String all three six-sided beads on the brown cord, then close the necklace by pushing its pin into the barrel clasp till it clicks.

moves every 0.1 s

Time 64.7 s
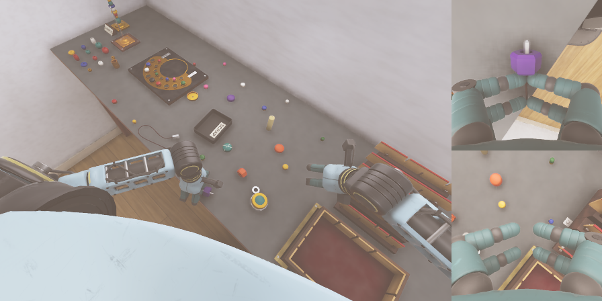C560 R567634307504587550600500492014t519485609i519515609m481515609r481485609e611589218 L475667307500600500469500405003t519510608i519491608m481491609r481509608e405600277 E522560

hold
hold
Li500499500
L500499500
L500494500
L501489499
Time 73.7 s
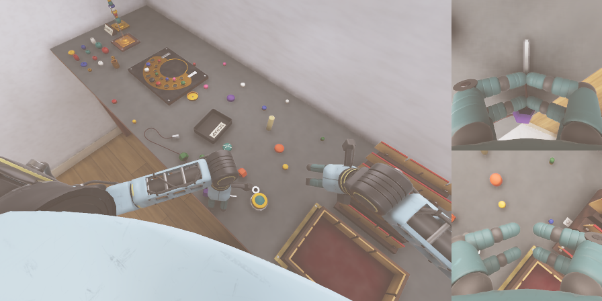C560 R567634307504587550600500492014t519485609i519515609m481515609r481485609e610589218 L493668302494600501493500400000t519506609i519493609m481494610r481506610e424611276 E522560

L509496512502456496500
L510498514502450496500
L509500513501452496500
L507500510501463497500
L505500506501475498500
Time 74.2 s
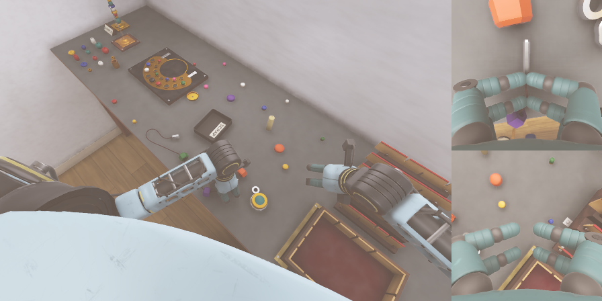C560 R567634307504587550600500492014t519485609i519515609m481515609r481485609e610588218 L497667308499600499556500417000t519506609i519493609m481494610r481506610e432615268 E522560

L502499503501487499500
hold
hold
hold
L502500499500498500500
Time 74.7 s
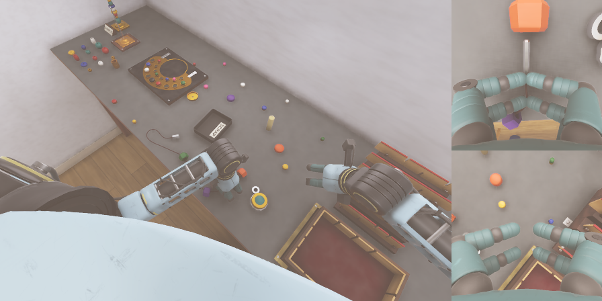C560 R567634307504587550600500492014t519485609i519515609m481515609r481485609e610588218 L498667309500600500565500424000t519506609i519493609m481494610r481506610e433615267 E522560

L504500498500497500500
L505500500500497500500
L505500502
L508499506
L512499510
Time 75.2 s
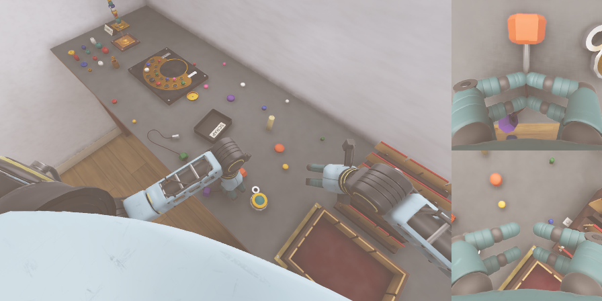C560 R567634307504587550600500492014t519485609i519515609m481516609r481485609e610588218 L501667310500600500568500426000t519506609i519493609m481494610r481506610e436615268 E522560

L514499513
L514500513
L510500509
L506500505
hold
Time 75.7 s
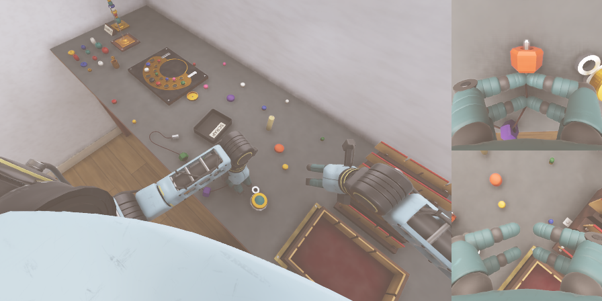C560 R567634307504587550600500492014t519485609i519515609m481515609r481485609e610588218 L505667314500600500568500426000t519506609i519493609m481494610r481506610e442615271 E522560

hold
hold
L500499500
L500498500e499499504
L501498500
L501499501
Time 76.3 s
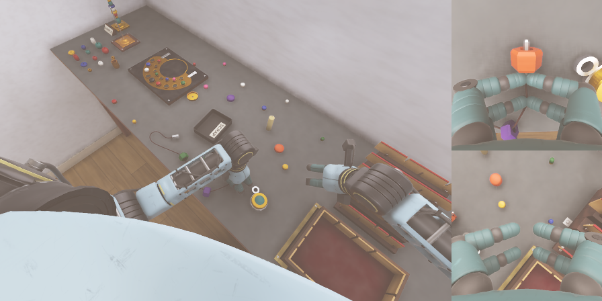C560 R567634307504587550600500492014t519485609i519515609m481515609r481485609e610588218 L506667315500600500568500426000t519506609i519493609m481494610r481506610e442615272 E522560

hold
hold
hold
hold
Lt500501499i500501499m500502497r500498497
Lt500505500i500496500m500496498r500504498
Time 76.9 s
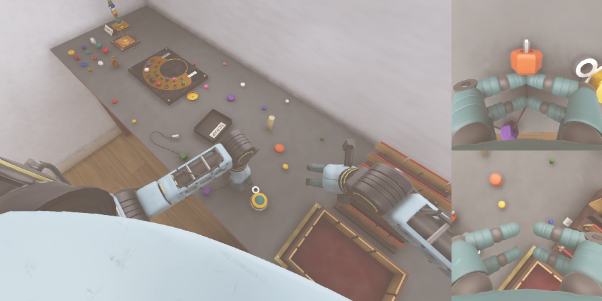C560 R567634307504587550600500492014t519485609i519515609m481515609r481485609e610588218 L506667315500600500568500426000t519506609i519493609m481494610r481506610e442615273 E522560

Lt500508501i500493501m500492499r500508499
Lt500507501i500493501m500492499r500508499
Lr500506500
Lr500502500
Lm500499500
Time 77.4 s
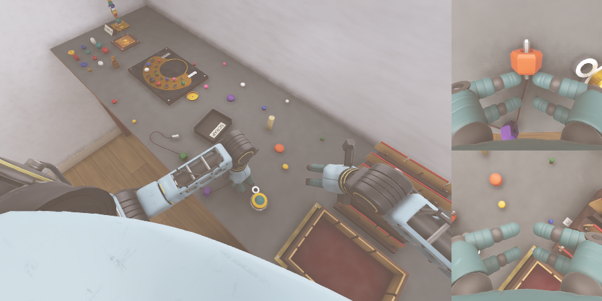C560 R567634307504587550600500492014t519485609i519515609m481515609r481485609e610588218 L506667315500600500568500426012t519514609i519486609m481485609r481515609e442615273 E522560

hold
L499494499
L500489500
L508484508
L519483517
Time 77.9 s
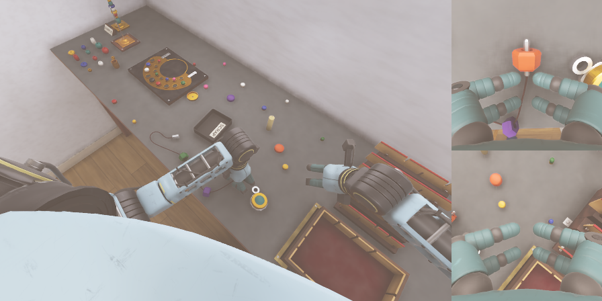C560 R567634307504587550600500492014t519485609i519515609m481515609r481485609e610588218 L507664316500600500568500426013t519514609i519485609m481485609r481514609e443615274 E522560

L532488529500501500500
L539496535
L532508529
L519517517
L506518506
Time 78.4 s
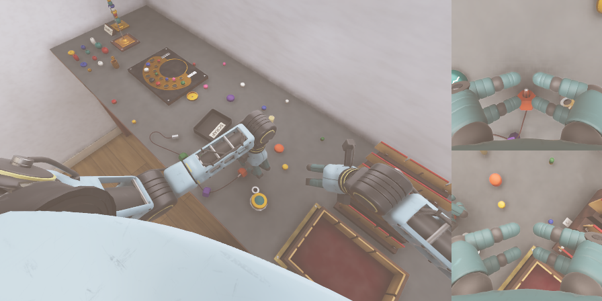C560 R567634307504587550600500492014t519485609i519515609m481515609r481485609e610588218 L519663327499600499567500426013t519514609i519485609m481485609r481514609e457611283 E522560

L500514500
L498508499
hold
hold
hold
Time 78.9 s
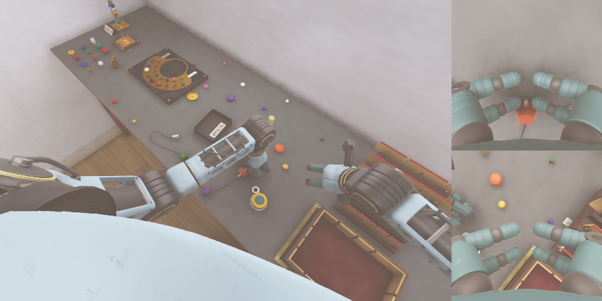C560 R567634307504587550600500492014t519485609i519515609m481515609r481485609e610588218 L520668328500600500567500426013t519514609i519485609m481485609r481514609e458611283 E522560

hold
Lm500503502r500497502
hold
Lm500506497r500494497
Lm500506496r500494496
Lm500506496r500494496
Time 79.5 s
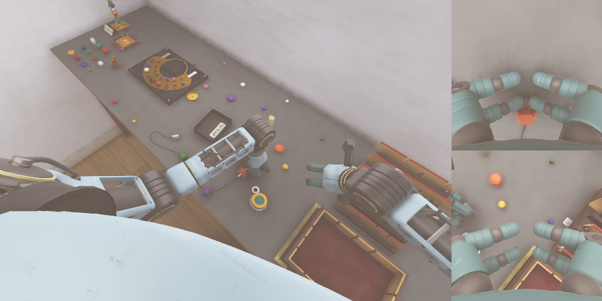C560 R567634307504587550600500492014t519485609i519515609m481515609r481485609e610588218 L520668328500600500567500426013t519514609i519485609m481490608r481509608e458611283 E522560

Lm500505496r500495496
Lm500505496r500495496
Lm500505496r500495496
hold
hold
L502499501
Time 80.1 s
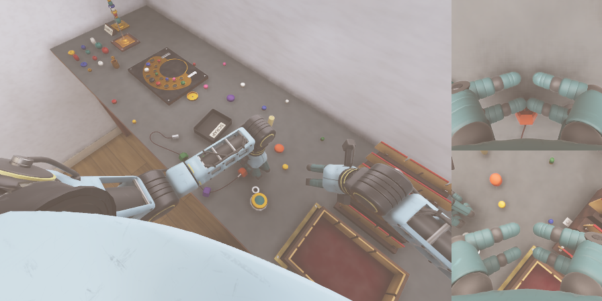C560 R567634307504587550600500492014t519485609i519515609m481515609r481485609e610588218 L520668328500600500567500426013t519514609i519485609m481492606r481507607e458611283 E522560

L505499504
L511498510
L515499515500499500500
L519499524500496500500
L519500532500493500500
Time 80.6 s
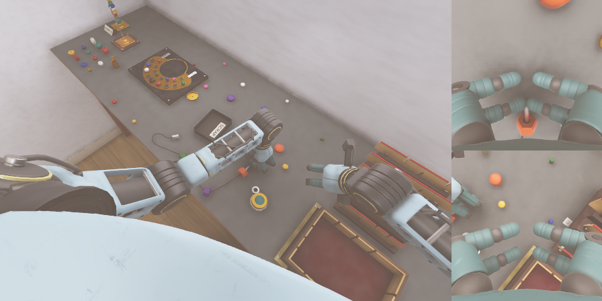C560 R567634307504587550600500492014t519485609i519515609m481515609r481485609e610588218 L525668333500600500568500427013t519514609i519485609m481492606r481507607e464607287 E522560

L516500535501491499500
L512501532501490499500
L507502521
L502503510501496500500
hold
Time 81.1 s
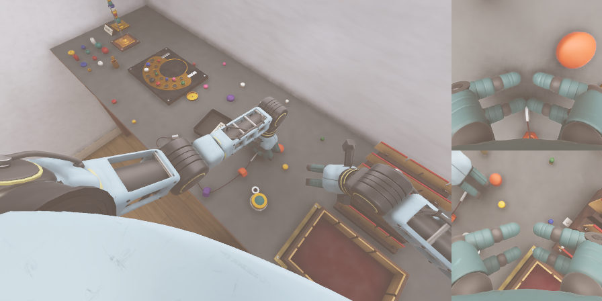C560 R567634306504587550600500492014t519485609i519515609m481515609r481485609e610588218 L530669345499600500576500435013t519514609i519485609m481492606r481507607e474598295 E522560

hold
hold
hold
Lm500502498r500498498
Lm500501500r500501500
Lt500502500i500498500m500498500r500502500
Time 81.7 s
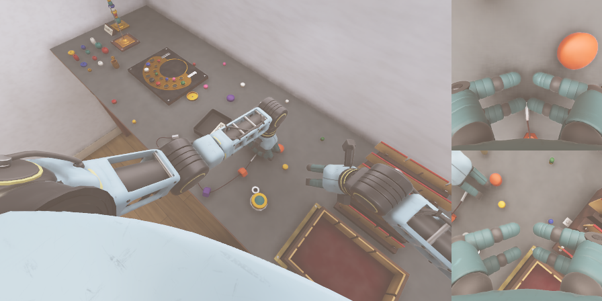C560 R567634306504587550600500492014t519485609i519515609m481516609r481485609e610588218 L530669345500600500576501435013t519514609i519485609m481492607r481509607e474598295 E522560

L499499499t500505500i500495500m500496500r500504500
Lt500506500i500494500m500490501r500510501
Lt500504500i500496500m500490501r500510501
Lm500492502r500508502
hold
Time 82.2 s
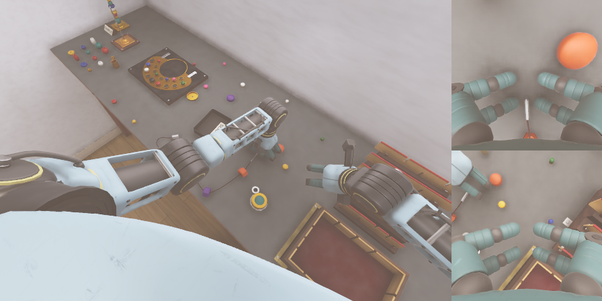C560 R567634306504587550600500492014t519485609i519515609m481515609r481485609e610588218 L530669345500600500576501435024t519520609i519480610m481481608r481519608e475598295 E522560

L499497499
L499492499
L497483500
L494472500500501500500
L482469502499504500500e480508503
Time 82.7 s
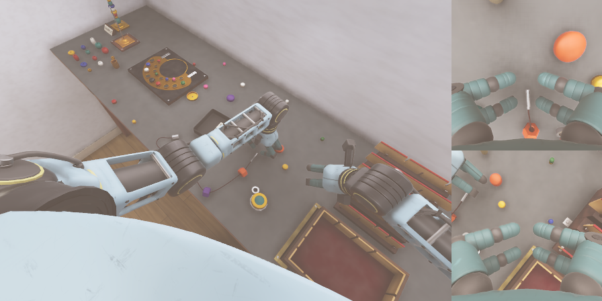C560 R567634306504587550600500492014t519485609i519515609m481516609r481485609e610588218 L529663345500600501576501435024t519520609i519480610m481480609r481520609e473599294 E522560

L463474505499509500500e466513503
L445483508499513501500e455515503
L434490509499516501500e449514501
L431494509499517502500
L430496510499517502500
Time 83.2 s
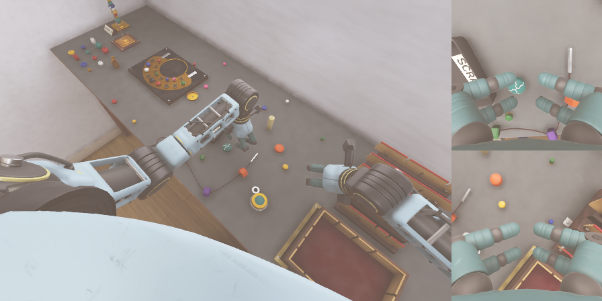C560 R567634306504587550600500492014t519485609i519515609m481515609r481485609e610588218 L506656349499600500561501421024t519520609i519480610m481480609r481520609e454605294 E522560

L431496510499517502500
L431496510499517502500
L431496509499517502500
L431496509499517502500
L431496510499517501500
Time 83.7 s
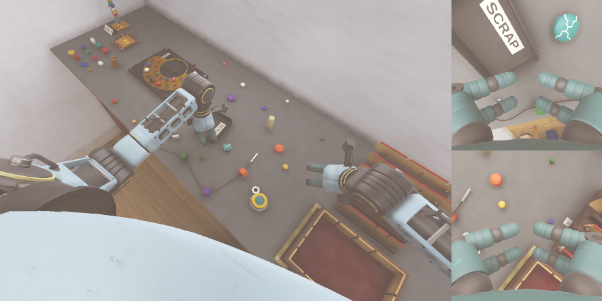C560 R567634307504587550600500492014t519485609i519515609m481515609r481485609e610588218 L479655353497600500541501409024t519520609i519480610m481480609r481520609e432605293 E522560

L432495510499516501500
L434497510499516502500
L438499509499515502500
L448506507499513501500
L463514504500509501500
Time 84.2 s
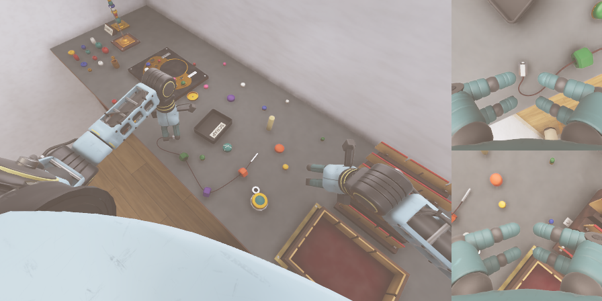C560 R567634307504587550600500492014t519485609i519515609m481515609r481485609e611588218 L451655357496600499518500402024t519520609i519480610m481480609r481520609e415600291 E522560

L478518502500505501500
L490517500
L497511499
L500505499
hold
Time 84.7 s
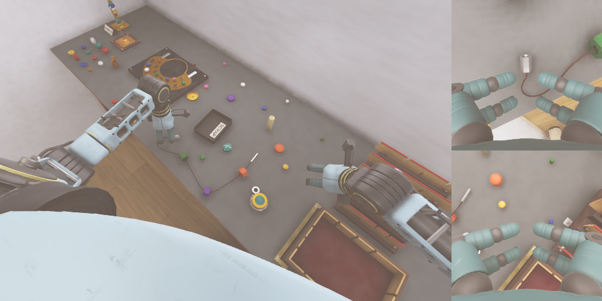C560 R567634307504587550600500492014t519485609i519515609m481515609r481485609e611588218 L445661358495600499514500401024t519520609i519480610m481480609r481520609e414599290 E522560

L500500499
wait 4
L501499499
hold
hold
hold
R495499495499501501500 L500502499
R489498490498502501500 L500506499500499500500
